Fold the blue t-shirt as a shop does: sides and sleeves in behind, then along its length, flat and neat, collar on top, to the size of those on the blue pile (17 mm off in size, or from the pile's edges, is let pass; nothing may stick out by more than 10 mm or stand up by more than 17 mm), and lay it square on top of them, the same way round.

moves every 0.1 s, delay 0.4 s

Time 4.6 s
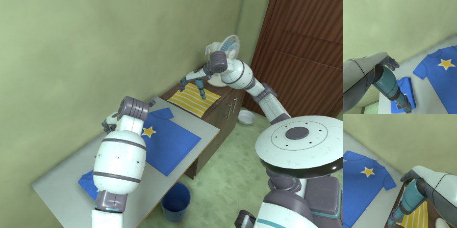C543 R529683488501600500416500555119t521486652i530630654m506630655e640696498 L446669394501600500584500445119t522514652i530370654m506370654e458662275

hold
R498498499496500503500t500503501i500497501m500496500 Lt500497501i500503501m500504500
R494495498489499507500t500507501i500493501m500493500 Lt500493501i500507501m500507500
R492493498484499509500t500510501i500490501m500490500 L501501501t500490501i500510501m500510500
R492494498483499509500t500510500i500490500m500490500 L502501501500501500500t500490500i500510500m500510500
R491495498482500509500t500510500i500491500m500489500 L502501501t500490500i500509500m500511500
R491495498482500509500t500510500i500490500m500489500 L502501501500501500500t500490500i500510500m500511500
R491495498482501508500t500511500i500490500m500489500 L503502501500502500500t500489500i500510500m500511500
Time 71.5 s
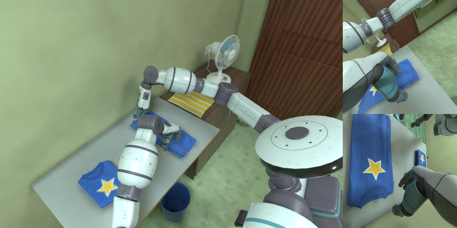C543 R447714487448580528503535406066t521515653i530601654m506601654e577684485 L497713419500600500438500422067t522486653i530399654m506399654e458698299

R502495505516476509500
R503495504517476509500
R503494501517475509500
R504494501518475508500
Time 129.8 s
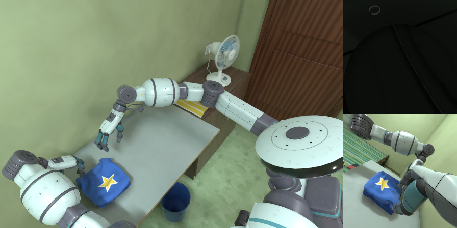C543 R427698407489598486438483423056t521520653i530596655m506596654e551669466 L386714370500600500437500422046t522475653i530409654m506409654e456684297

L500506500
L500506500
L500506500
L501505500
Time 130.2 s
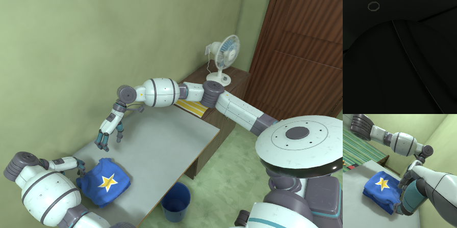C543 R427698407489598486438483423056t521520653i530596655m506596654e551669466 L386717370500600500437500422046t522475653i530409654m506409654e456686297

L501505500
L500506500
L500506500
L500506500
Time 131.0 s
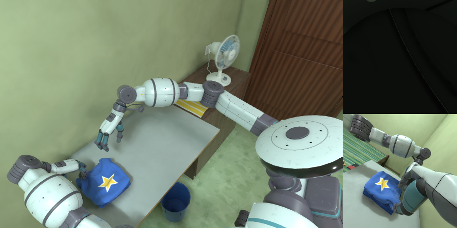C543 R427698407489598486438483423056t521520653i530596655m506596654e551669466 L386722370500600500437500422046t522475653i530409654m506409654e456688296

L500506500
L500506500
L500506500
L500505500
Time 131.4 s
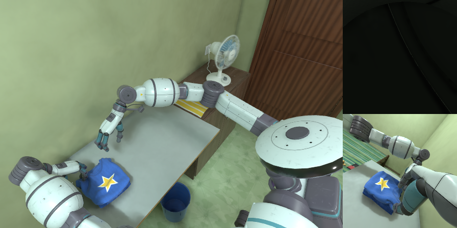C543 R427698407489598486438483423056t521520653i530596655m506596654e551669466 L386724370500600500437500422046t522475653i530409654m506409654e457690295

hold
hold
Li500499500m500499500
Lt500499500i500500501m500501500
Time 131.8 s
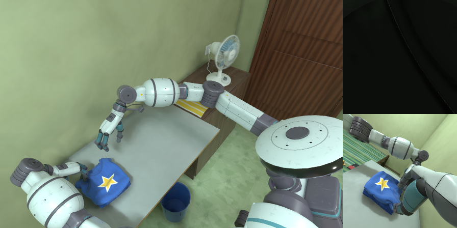C543 R427698407489598486438483423056t521520653i530596655m506596654e551669466 L386726370500600500437500422045t522475653i530410654m506409654e457691295

Lt500496500i500504500m500505500
Li500504500
Lt500496500i500505500m500505500
Lt499496500i500505500m500505500
Li500505500m500505500
Lt500496500i500506500m500505500
Lt500496500i500506500m500505500
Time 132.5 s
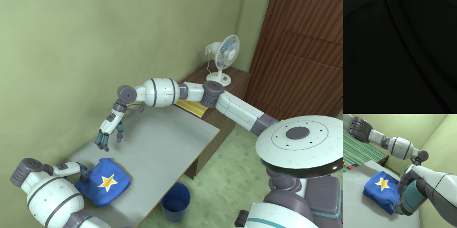C543 R427698407489598486438483423056t521520653i530596655m506596654e551669466 L386726370501600500437500422040t522472653i530412655m506413654e457691295

Lt500496500i500507500m500505500
Lt500496500i500507499m500505500
Lt500496500i500508499m500505500
Lt500496500i500507499m500505500
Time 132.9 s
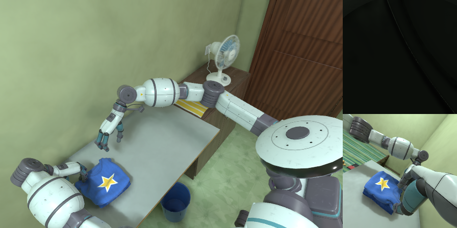C543 R427698407489598486438483423056t521520653i530596655m506596654e551669466 L386726370501600500437500422031t521468653i530416655m506419654e457691295

Lt500496500i500506500m500505500
Lt500496500i500506500m500505500
Lt500496500i500506500m500505500
Lt500496500i500507499m500505500
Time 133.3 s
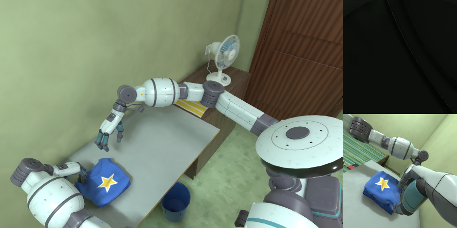C543 R427698407489598486438483423056t521520653i530596655m506596654e551669466 L386726370501600500437500422020t522463653i530422655m506425655e457691295

Lt500495500i500507499m500506500
Lt500495500i500507500m500506500
Lt500495500i500506500m500505500
Lt500494500i500507499
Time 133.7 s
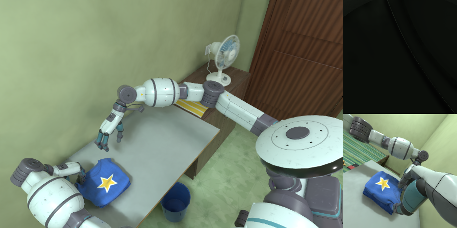C543 R427698407489598486438483423056t521520653i530596655m506596654e551669466 L386726370501600500437500422009t522459653i530428655m506431655e457691295

Lt500493499
Lt501486495i499512496m501505497
Lt503474490i498519492m501509495
Lt504465485i498526489m501512494
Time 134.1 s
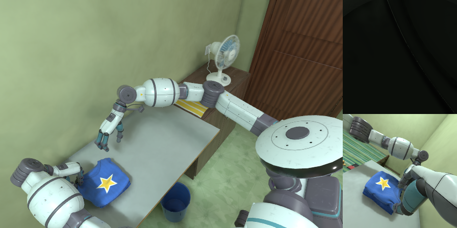C543 R427698407489598486438483423056t521520653i530596655m506596654e551669466 L386726370500600500437500422000t522456654i530434656m506437655e457691295

L500501500m501511494
hold
hold
hold
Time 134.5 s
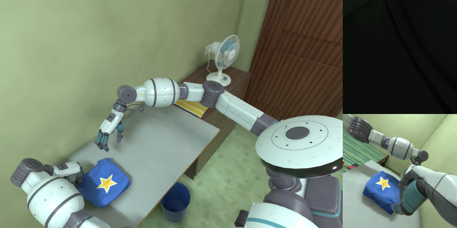C543 R427698407489598486438483423056t521520653i530596655m506596654e551669466 L386727370500600500437500422000t520455654i527436655m506439654e457691295

hold
L501501500
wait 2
L500500501
hold
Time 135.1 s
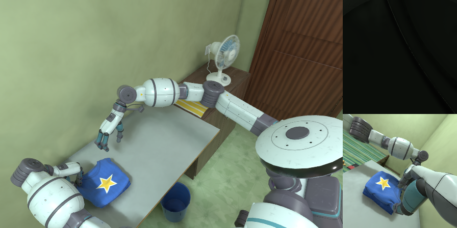C543 R427698407489598486438483423056t521520653i530596655m506596654e551669466 L386727370500600500437500422000t520455654i530438655m507440655e457691295

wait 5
L501501501
hold
hold
L500500500
hold
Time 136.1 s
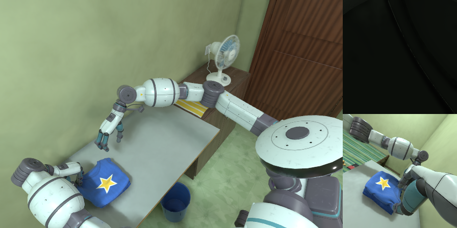C543 R427698407489598486438483423056t521520653i530596655m506596654e551669466 L386727371500600500437500422000t520455654i530438655m507440655e457692295

hold
L500499500
L500497500
L500493500
L501490499
L502487498
L502485498
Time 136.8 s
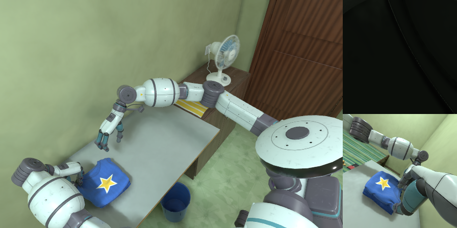C543 R427698407489598486438483423056t521520653i530596655m506596654e551669466 L387727371500600500437500422000t520455654i530438655m507440655e457692295

L503482497e499491495
L504480496e499490493
L505479495e499491492
L507479495
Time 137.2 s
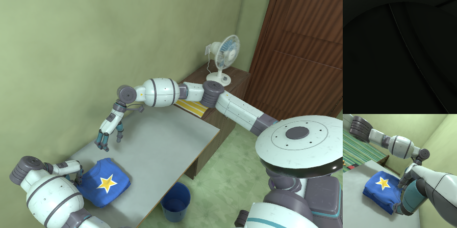C543 R427698407489598486438483423056t521520653i530596655m506596654e551669466 L387723370500600500437500422000t520455654i530438655m507440655e457690294

L508478494
L509477493
L510477491
L512478490
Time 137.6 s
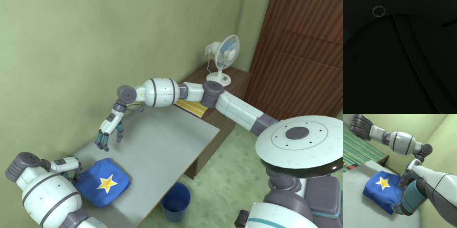C543 R427698407489598486438483423056t521520653i530596655m506596654e551669466 L389714369500600500437500422000t520455654i530438655m507440655e456687292

L513479489
L515480488
L516480487
L517481487e502496480
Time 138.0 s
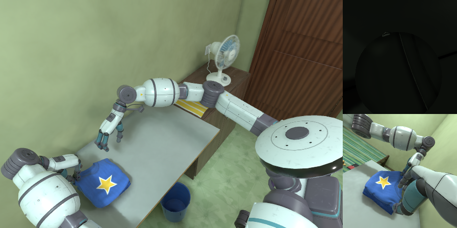C543 R427698407489598486438483423056t521520653i530596655m506596654e551669466 L392705366500600500437500422000t520455654i530438655m507440655e456685287

L518483486
L519484485
L520487484
L520488484
